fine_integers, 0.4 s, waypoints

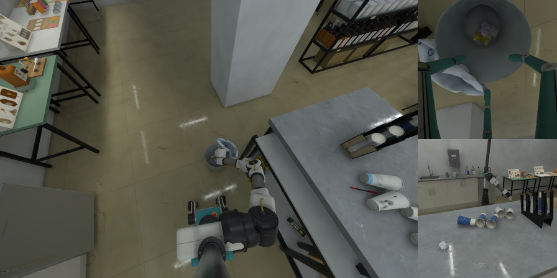R 647 -178 380, 34 1 -94, 58 78 22, 100, tips 0 -56 199, 49 29 199, -49 28 199. Base. Head -9 63. Camera 143 -15 1764, 44 -7 -89, -15 -99 0
64708,-17808,38028,9232,26576,1791,10001,0,-5600,19894,4894,2864,19926,-4881,2849,19936,0,0,0,-1515,11005

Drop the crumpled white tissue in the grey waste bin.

65395,-19936,50028,10239,26801,1553,9994,0,-5605,19890,4933,2889,19935,-4847,2841,19936,6,14,1,-1517,10984
